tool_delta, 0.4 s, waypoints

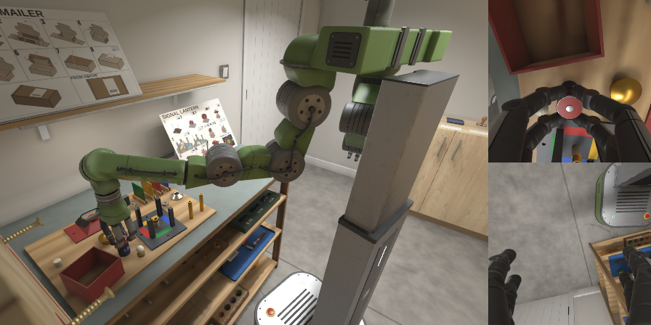R 604 545 1134, 0 100 0, -76 0 -65, 126, tips 18 -74 147, 18 74 147, -18 74 147, -18 -74 147. L -349 565 543, 0 100 0, -81 0 58, 5, tips 19 10 145, 18 -11 145, -18 -12 145, -18 11 145. Base. Camera 635, 1 48 88, 100 -3 0

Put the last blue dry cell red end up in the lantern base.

R500500500500500500500 L495499484500500500495t499490495i500514493m500515494r500485493 B500500500
